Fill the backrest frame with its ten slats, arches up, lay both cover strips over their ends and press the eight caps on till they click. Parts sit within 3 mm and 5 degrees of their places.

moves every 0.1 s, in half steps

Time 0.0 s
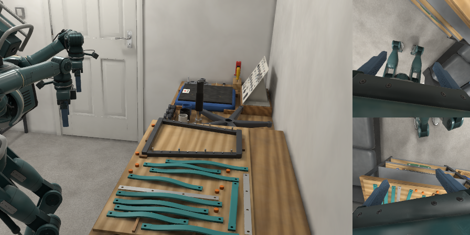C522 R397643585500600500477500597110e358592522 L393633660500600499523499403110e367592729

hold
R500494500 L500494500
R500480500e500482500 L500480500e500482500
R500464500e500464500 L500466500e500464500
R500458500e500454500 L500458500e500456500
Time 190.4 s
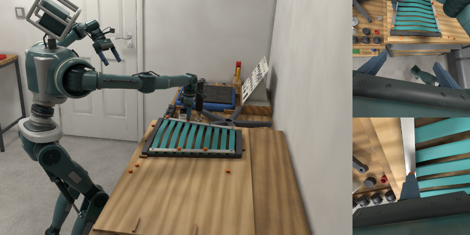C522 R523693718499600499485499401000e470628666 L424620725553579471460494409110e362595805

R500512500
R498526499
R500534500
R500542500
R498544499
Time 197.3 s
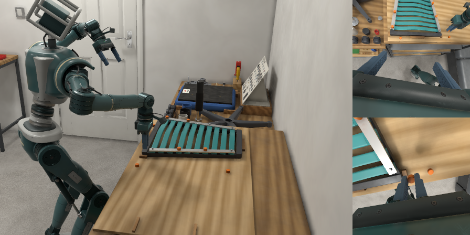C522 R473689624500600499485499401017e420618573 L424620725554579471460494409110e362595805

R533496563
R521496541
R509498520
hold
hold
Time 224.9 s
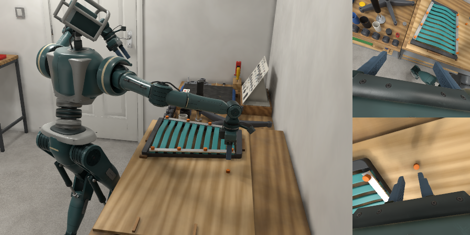C522 R562689603499600500485500401032e489619601 L439620744560579491494494400110e353596798

R502500476
hold
hold
R502516501
R500534500
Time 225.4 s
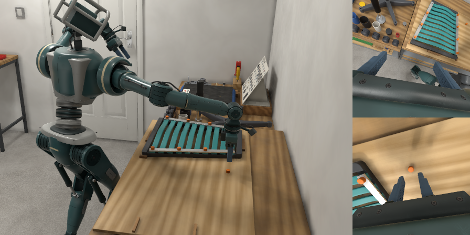C522 R563691600499600499485499401032e489619601 L439620744560579491494494400110e353596798

R500556500
R500566500e511518512 Le499500502
R500558500
R500538500
R500520500
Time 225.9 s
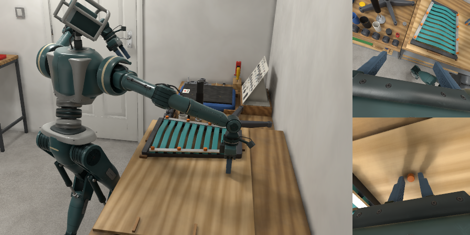C522 R562704600499600499485499401032e492623604 L439620744560579491494494400110e353596798

hold
R500500500
R498498499500500500468
hold
R500500500
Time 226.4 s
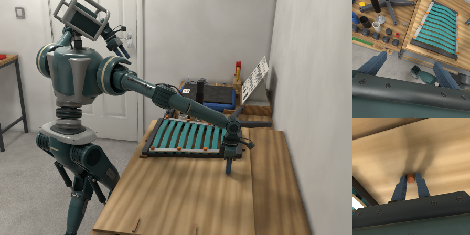C522 R562705600499600499485499401019e493623604 L439620744560579491494494400110e353596798

hold
hold
hold
R500484500
R500464503
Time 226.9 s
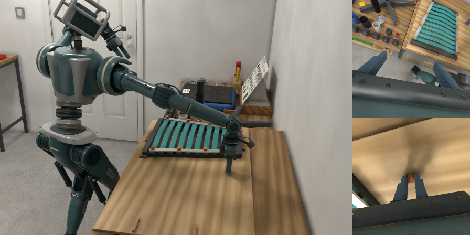C522 R563703600499600499485499401017e492622604 L439620744560579491494494400110e353596798

R501444508
R504436521
R509450546
R514470574
R518486598e520502519
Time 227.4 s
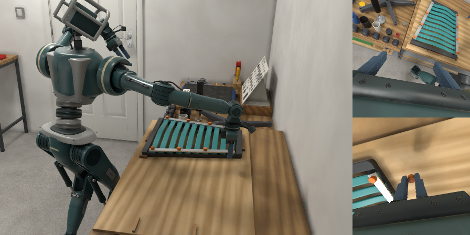C522 R565691612499600499485499401017e491619603 L439620744560579491494494400110e353596798

R518494610e526504529
R520496615e532504537
R521496616e538502542
R521498616
R520498615
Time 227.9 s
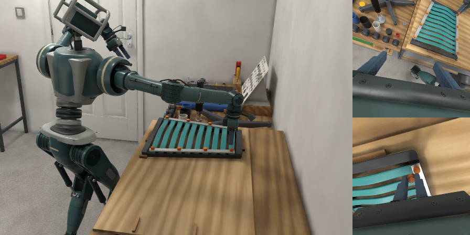C522 R570690642499600499485499401017e500620613 L439620744560579491494494400110e353596798

R520498615
R520498615
R520496615
R520496615
R520496615e536500586
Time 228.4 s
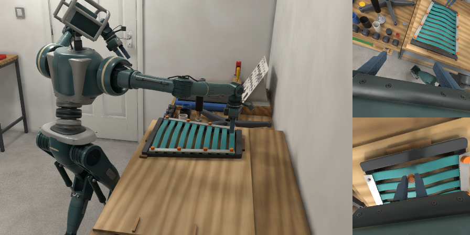C522 R575689672499600499485499401017e511621631 L439620744560579491494494400110e353596798

R520496615e531498595
R521496613e526500604
R518498605
R514498581
R510498554
